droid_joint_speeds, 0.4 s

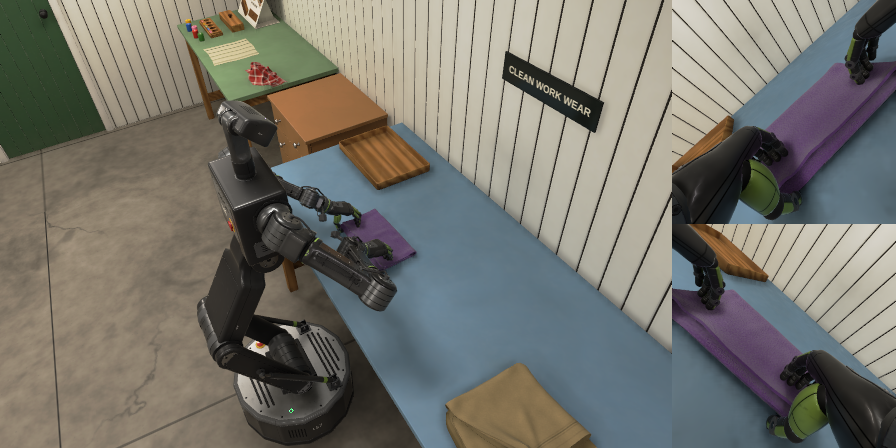R joints 53 48 -100 125 -2 -65 89, 389 -113 21, 16 8 -98, 96 23 18, 52, tips 15 14 125, 21 81 125, 4 80 126, -13 81 122, -27 82 110. L joints 20 41 -63 124 -4 -70 64, 386 102 20, 16 -5 -99, -97 18 -17, 52, tips 15 -14 124, 21 -80 126, 4 -80 125, -13 -80 122, -27 -83 109. Torso joints 462. Base. Camera -217 -1303 1419, 27 69 -67, 89 -44 -9

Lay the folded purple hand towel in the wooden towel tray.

[-0.05, 0.00, 0.00, -0.01, -0.12, 0.02, 0.04, 0.46, 0.000, 0.000, 0.000, 0.000, 0.000, 0.000, 0.000, 0.001, -0.002, 0.000, 0.000, 0.000, 0.000, 0.000, 0.000, -0.05, 0.01, -0.01, 0.00, -0.14, 0.06, 0.04, 0.45, 0.000, 0.000, 0.000, 0.003, 0.000, 0.000, 0.000, -0.003, 0.000, 0.000, 0.000, 0.000, 0.000, 0.000, 0.000, 0.000, 0.000, 0.000, 0.000]
